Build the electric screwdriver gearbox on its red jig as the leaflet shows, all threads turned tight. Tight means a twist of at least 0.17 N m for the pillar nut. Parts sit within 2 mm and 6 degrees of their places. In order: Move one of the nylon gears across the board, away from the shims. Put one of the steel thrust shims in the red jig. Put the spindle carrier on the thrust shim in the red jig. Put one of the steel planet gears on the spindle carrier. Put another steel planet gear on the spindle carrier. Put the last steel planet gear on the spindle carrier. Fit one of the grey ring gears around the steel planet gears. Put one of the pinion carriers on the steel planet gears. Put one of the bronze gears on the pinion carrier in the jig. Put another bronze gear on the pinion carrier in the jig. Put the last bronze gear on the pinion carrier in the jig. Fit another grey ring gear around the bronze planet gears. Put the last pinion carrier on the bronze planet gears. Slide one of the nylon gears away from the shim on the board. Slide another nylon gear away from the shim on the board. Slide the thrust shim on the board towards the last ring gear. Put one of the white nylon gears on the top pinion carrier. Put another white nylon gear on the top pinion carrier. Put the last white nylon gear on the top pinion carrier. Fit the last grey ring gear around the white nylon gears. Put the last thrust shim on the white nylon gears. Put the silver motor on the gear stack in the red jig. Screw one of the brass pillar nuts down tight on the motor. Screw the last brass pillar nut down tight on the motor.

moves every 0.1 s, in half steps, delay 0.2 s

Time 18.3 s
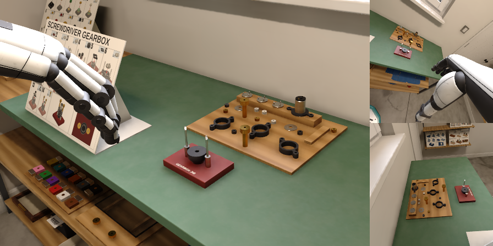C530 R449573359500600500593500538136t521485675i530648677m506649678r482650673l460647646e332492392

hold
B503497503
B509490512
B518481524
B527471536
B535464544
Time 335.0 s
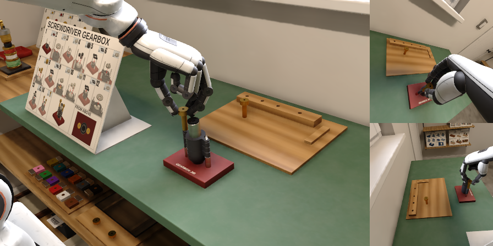C530 R492610449501600501600499498016t520548676i534584678m510587679r485560580l469560572e400516364

R500500500496600502500
R503500500498602503500
R503500500498602503500
R501500498499600504500
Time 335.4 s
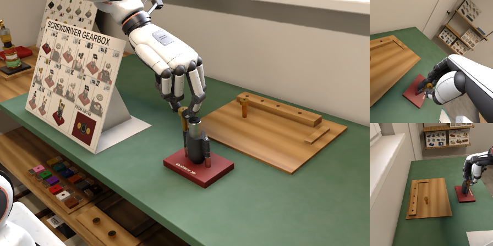C530 R493610449502600500572499431015t522548676i534584678m509585679r485560580l469560572e413517384

R501500498499600504500
R501502498500602503500
R501502498500588503500
R501500498502574504500
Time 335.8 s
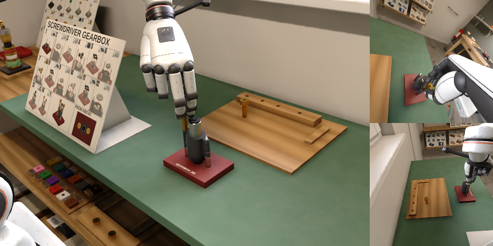C530 R493610449501600499503499400015t522548676i534584678m509585678r485560580l469560572e427524401

R501500498502544504500
R498500499500516503500
R498500499502502501500
hold
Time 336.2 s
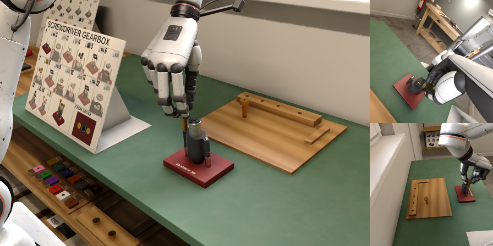C530 R493611449500600499453499412015t522548676i534584678m509585678r485560580l469560572e436529406

hold
Rt501509498i499496499m500494497r500501499
Rt500503499i500499500m500498499r500501500
Rt500499500i500501500m500501500r500499500
Rt500499500i500501500m500501500r500499500
Rt500498500i500502500m500502500
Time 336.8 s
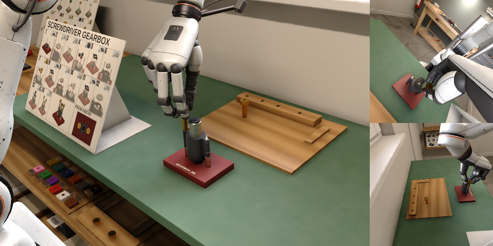C530 R493611449499600499451499413017t522547676i534585678m509586678r486560580l469560572e437529406

Rt500498500i500502500m500502500
Rt500495500i500505500m500506500r500500502l500499501
Rt500494500i499507500m500506500r500497504l501498505
Rr500498508l500498504
Rr500499506l501498507
Rr500500504l500499505
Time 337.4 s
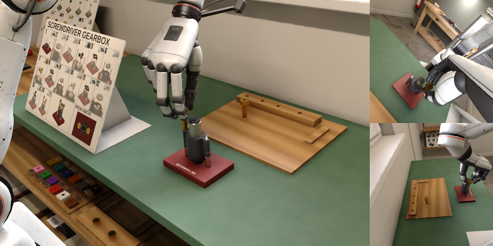C530 R493611449499600499451499413026t522543676i534589678m509591678r486559581l469559573e437529406

R500496497r500500503l500500504
R500494497r500500503l501500502
R500492497r500500503l501500502
R498490499500496500500r500500503l501500502
